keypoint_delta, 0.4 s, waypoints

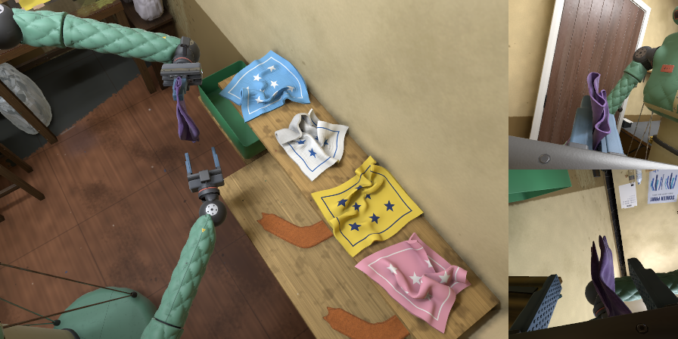R -198 1078 579, -24 -8 97, -97 0 -24, 78. L -220 803 613, 3 -26 -97, -100 0 -3, 4. Base. Camera 2079, -2 90 43, 100 2 0

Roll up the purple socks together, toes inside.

R496497511498504499507503504 L501500500504500499495500499 B500500500
